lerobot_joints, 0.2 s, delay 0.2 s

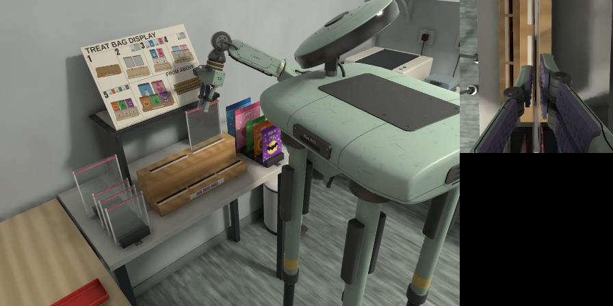R joints 42 104 -58 97 -56 99 -33, 648 154 290, -8 40 -91, 98 21 0, 7. Torso joints 610. Base. Camera -517 619 862, 77 -37 -53, -46 -88 -6
{"j1.pos": 41.9, "j2.pos": 103.8, "j3.pos": -58.2, "j4.pos": 97.0, "j5.pos": -55.6, "j6.pos": 98.9, "j7.pos": -33.3, "grip.pos": 6, "t1.pos": 609.7, "forward.pos": 0.0, "left.pos": 0.0, "turn_left.pos": 0.0}

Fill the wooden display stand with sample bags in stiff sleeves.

{"j1.pos": 41.9, "j2.pos": 103.7, "j3.pos": -58.3, "j4.pos": 97.1, "j5.pos": -55.7, "j6.pos": 98.8, "j7.pos": -33.3, "grip.pos": 18, "t1.pos": 609.7, "forward.pos": 0.0, "left.pos": 0.0, "turn_left.pos": 0.0}
